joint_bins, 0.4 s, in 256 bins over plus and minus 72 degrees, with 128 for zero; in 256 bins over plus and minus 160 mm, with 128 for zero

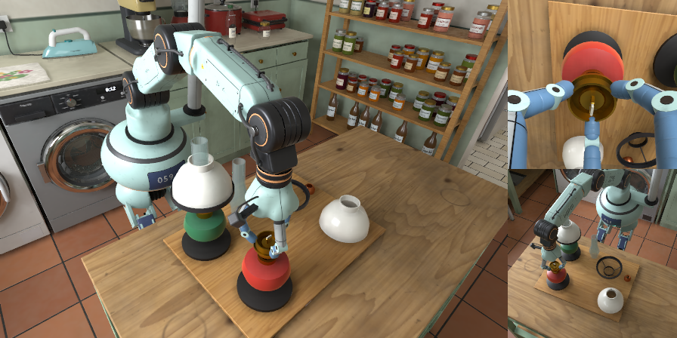R joints 5 43 48 1 79 -164, 630 -60 163, 1 0 -100, -93 37 0, 45, tips 0 -31 146, 26 15 146, -27 15 146. Torso joints 223. Base. Camera 931 -365 633, -62 53 -58, 63 77 4

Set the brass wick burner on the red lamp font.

128 128 129 128 126 128 55 128 128 128 128 128 128 128 128 128 128 128 128 128
